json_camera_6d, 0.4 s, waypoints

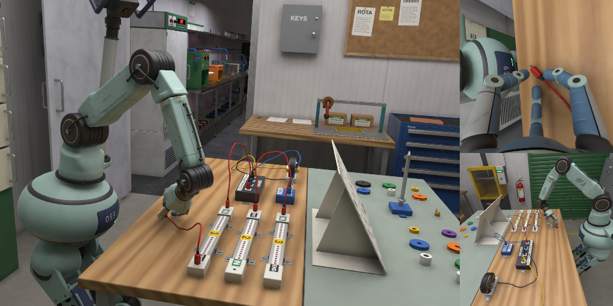R -204 189 1365, -44 47 77, 31 88 -36, 28, tips 0 -22 147, 19 11 146, -19 11 147. Base. Camera 561, 5 -97 -25
{"arm": {"position": [-0.204, 0.189, 1.365], "rotation": [0.842, -0.082, 0.533, 0.312, 0.880, -0.357], "gripper": 0.028, "thumb": [0.000, -0.022, 0.147], "index": [0.019, 0.011, 0.146], "middle": [-0.019, 0.011, 0.147]}, "base": [0.000, 0.000, 0.000]}

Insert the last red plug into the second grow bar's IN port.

{"arm": {"position": [-0.215, 0.200, 1.382], "rotation": [0.839, -0.083, 0.538, 0.318, 0.877, -0.361], "gripper": 0.028, "thumb": [0.000, -0.022, 0.147], "index": [0.020, 0.011, 0.146], "middle": [-0.019, 0.011, 0.147]}, "base": [0.000, 0.000, 0.000]}
